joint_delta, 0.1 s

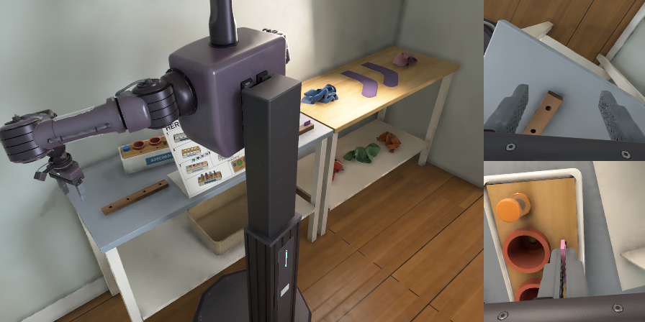R joints 75 34 -98 79 -71 -9 68, 513 -183 121, 0 0 -100, -92 39 0, 3. L joints 80 64 -101 91 -70 -5 43, 463 369 156, 0 0 -100, 96 28 0, 75. Torso joints 868. Base. Camera -640 667 985, 56 -58 -59, -73 -68 -4

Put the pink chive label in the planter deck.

R497499499498504498498497 B500500500
